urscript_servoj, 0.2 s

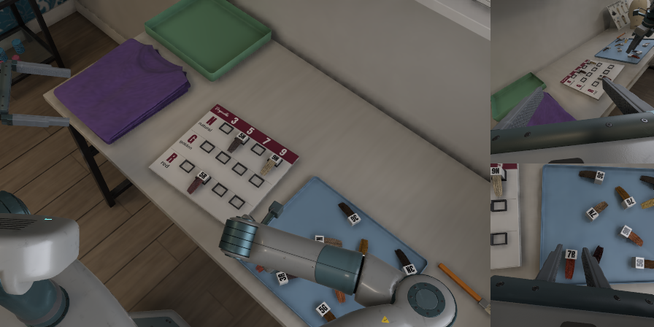R joints 92 31 -99 142 -118 98 121, 482 -130 55, 44 -8 -89, -19 -98 0, 42. L joints -17 48 72 132 -67 85 -26, 371 458 258, 74 -58 -34, -65 -75 -14, 128. Torso joints 562. Base. Camera 100 -334 1103, 42 34 -84, 66 -75 2
servoj([1.6065, 0.5452, -1.7249, 2.4745, -2.0584, 1.7071, 2.1204]) # right
rq_move(172) # right
servoj([-0.3005, 0.8300, 1.2597, 2.2961, -1.1607, 1.4811, -0.4601]) # left
rq_move(0) # left
set_torso([0.562])
set_base([0.000, 0.000, 0.0000])

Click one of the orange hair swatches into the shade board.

servoj([1.5714, 0.5476, -1.7662, 2.4762, -2.1363, 1.6896, 2.0974]) # right
set_base([0.000, 0.000, -0.0002])
